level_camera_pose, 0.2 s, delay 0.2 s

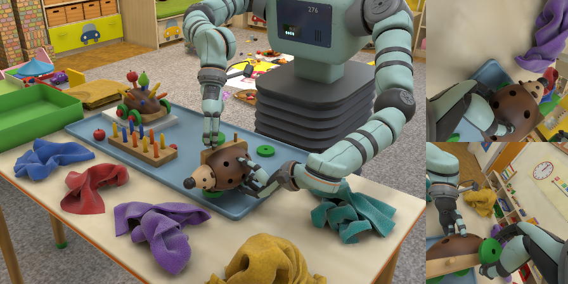R -3 439 837, -2 100 1, -16 1 -99, 47, tips 13 7 105, 20 67 105, 5 66 105. L 52 522 821, -80 -19 56, 16 -98 -11, 34, tips 13 -7 104, 13 -69 105, 6 -38 53. Base. Camera 609, 0 47 88, 100 1 0
R499610459498600501484501401047t500500500i500500500m500500500 L513631455420481556516402489034t500500500i500500500m500500500 B500500500

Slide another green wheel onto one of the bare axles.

R499610459498600501484501401032t500511499i499495499m500494499 L513630455420480557516402489018t499471494i503525496
